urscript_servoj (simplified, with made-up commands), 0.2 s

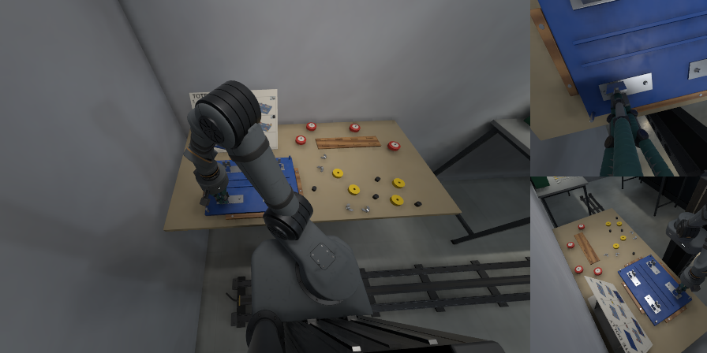R joints -36 -17 24 127 -10 35 15, 364 320 56, 0 -2 -100, 50 -87 2, 9. Torso joints 731. Base. Camera 12 164 734, 56 -4 -83, -6 -100 0
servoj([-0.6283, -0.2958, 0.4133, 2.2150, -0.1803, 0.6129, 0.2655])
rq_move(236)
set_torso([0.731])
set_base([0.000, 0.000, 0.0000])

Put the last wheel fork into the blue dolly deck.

servoj([-0.6296, -0.2957, 0.4232, 2.2177, -0.1785, 0.5994, 0.2712])
rq_move(255)
